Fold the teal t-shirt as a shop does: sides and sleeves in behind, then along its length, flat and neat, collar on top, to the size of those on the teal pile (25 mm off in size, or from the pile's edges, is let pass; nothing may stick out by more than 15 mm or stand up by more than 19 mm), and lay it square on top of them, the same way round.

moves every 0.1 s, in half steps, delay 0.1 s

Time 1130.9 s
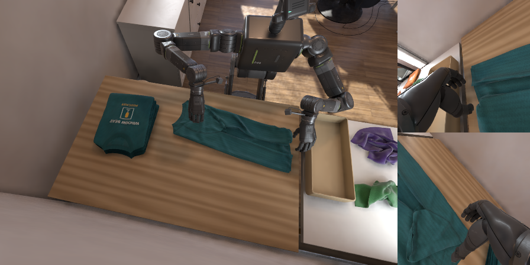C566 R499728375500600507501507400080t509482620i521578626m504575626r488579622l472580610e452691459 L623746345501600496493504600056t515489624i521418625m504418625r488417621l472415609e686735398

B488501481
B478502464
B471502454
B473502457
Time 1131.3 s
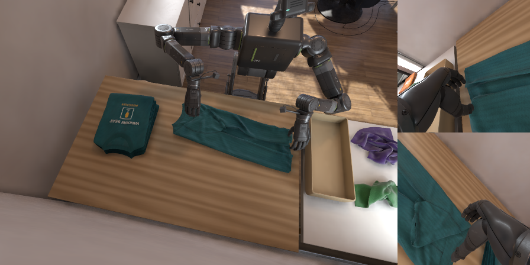C566 R493728388500600507494507400080t509482620i521578626m504575626r488579622l472580610e453691471 L614747348500600496501504600056t515489624i521418625m504418625r488417621l472415609e683735397

B482501472
R502502490
hold
hold
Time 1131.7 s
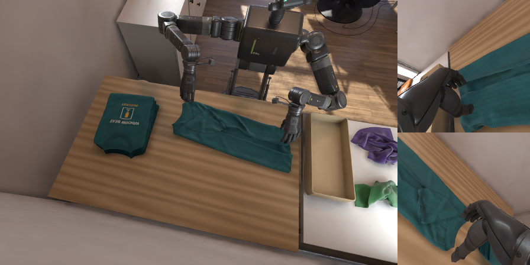C566 R489727403501600506487506401080t509482620i521578626m504575626r488579622l472580610e454691492 L607746355500600496508504600056t515489624i521418625m504418625r488417621l472415609e677735398

hold
hold
hold
hold
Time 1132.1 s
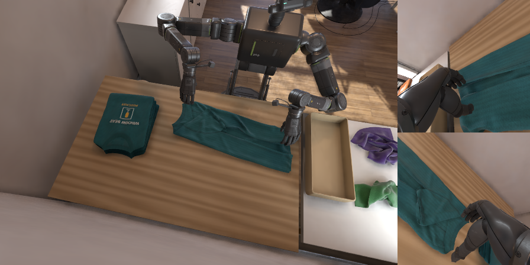C566 R489727401501600507487507401080t509482620i521578626m504575626r488579622l472580610e454691490 L607746354500600496508504600056t515489624i521418625m504418625r488417621l472415609e677735397

hold
R514502497500502500500t505510504i500499500m500502500r500499500 L507498492t500497500i500502500m500502500r500502500l500502500
R527506495t506518505 L514498484500502500500t500494500i500505500m500505500r500505500l500505500
R535508493498504501500t505521504 L518498479500504500500i500505500m500505500l500505500
